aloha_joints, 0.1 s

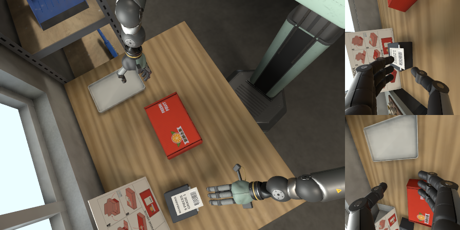R joints 97 49 -112 85 -63 -9 -37, 651 -372 994, 29 -9 -95, -91 28 -31, 69, tips 0 -44 145, 23 43 146, 0 42 147, -23 43 147. L joints 56 44 -84 75 -11 -4 69, 741 196 905, 68 -45 -58, -47 34 -82, 38, tips 0 28 145, 23 -27 147, 0 -27 147, -23 -27 147. Torso joints 837. Base. Camera 737 75 1716, -11 -27 -96, -72 68 -11
[0.982, 0.771, -1.464, 1.304, -0.200, -0.071, 1.204, 0.30, 0.000, 0.028, 0.145, 0.023, -0.027, 0.147, 0.000, -0.027, 0.147, -0.023, -0.027, 0.147, 1.685, 0.853, -1.949, 1.479, -1.097, -0.154, -0.647, 0.54, 0.000, -0.044, 0.145, 0.023, 0.043, 0.146, 0.000, 0.042, 0.147, -0.023, 0.043, 0.147, 0.837, 0.000, 0.000, 0.000]

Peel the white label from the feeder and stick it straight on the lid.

[0.966, 0.764, -1.452, 1.294, -0.180, -0.090, 1.221, 0.30, 0.000, 0.029, 0.145, 0.023, -0.027, 0.147, 0.000, -0.027, 0.147, -0.023, -0.027, 0.147, 1.685, 0.854, -1.949, 1.480, -1.097, -0.155, -0.647, 0.55, 0.000, -0.044, 0.145, 0.023, 0.043, 0.146, 0.000, 0.043, 0.147, -0.023, 0.043, 0.147, 0.837, 0.000, 0.000, 0.000]
